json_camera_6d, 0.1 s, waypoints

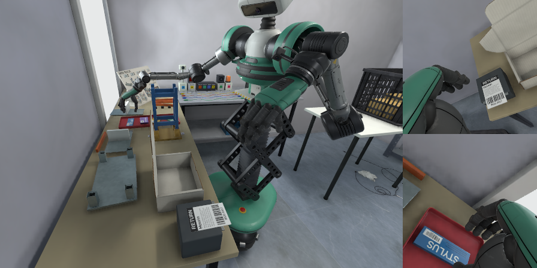R -436 -144 1101, -6 88 47, -97 6 -23, 49, tips 15 15 124, 21 79 126, 4 79 125, -12 80 122, -28 82 109. L 146 -5 443, -4 88 47, 92 -16 37, 96, tips 15 12 123, 21 -106 124, 4 -106 125, -13 -107 122, -28 -104 102. Base. Camera 501, 4 -88 -47
{"right": {"position": [-0.436, -0.144, 1.101], "rotation": [0.234, 0.472, -0.850, -0.970, 0.062, -0.233], "gripper": 0.049, "thumb": [0.015, 0.015, 0.124], "index": [0.021, 0.079, 0.126], "middle": [0.004, 0.079, 0.125], "ring": [-0.012, 0.080, 0.122], "little": [-0.028, 0.082, 0.109]}, "left": {"position": [0.146, -0.005, 0.443], "rotation": [-0.401, -0.449, 0.798, 0.915, -0.158, 0.371], "gripper": 0.096, "thumb": [0.015, 0.012, 0.123], "index": [0.021, -0.106, 0.124], "middle": [0.004, -0.106, 0.125], "ring": [-0.013, -0.107, 0.122], "little": [-0.028, -0.104, 0.102]}, "base": [0.000, 0.000, 0.000]}

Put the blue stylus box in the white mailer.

{"right": {"position": [-0.440, -0.140, 1.101], "rotation": [0.244, 0.470, -0.848, -0.968, 0.062, -0.244], "gripper": 0.049, "thumb": [0.015, 0.015, 0.124], "index": [0.021, 0.078, 0.126], "middle": [0.004, 0.079, 0.125], "ring": [-0.012, 0.080, 0.122], "little": [-0.028, 0.082, 0.109]}, "left": {"position": [0.146, -0.006, 0.443], "rotation": [-0.401, -0.449, 0.799, 0.915, -0.158, 0.371], "gripper": 0.096, "thumb": [0.015, 0.012, 0.123], "index": [0.021, -0.106, 0.124], "middle": [0.004, -0.106, 0.125], "ring": [-0.013, -0.107, 0.122], "little": [-0.028, -0.104, 0.102]}, "base": [0.001, 0.000, 0.000]}
